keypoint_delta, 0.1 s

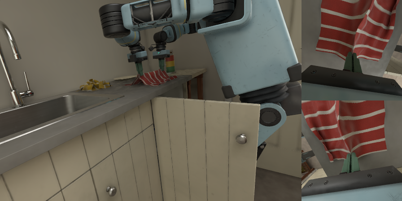R 66 88 1095, -5 100 -8, -78 1 62, 2. L -70 85 928, 6 99 9, 79 1 -62, 2. Base. Camera 1064, -3 26 96, 99 12 0

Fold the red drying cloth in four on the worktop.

R499474501496500502504500497 L499473501499501501506501496 B500500500
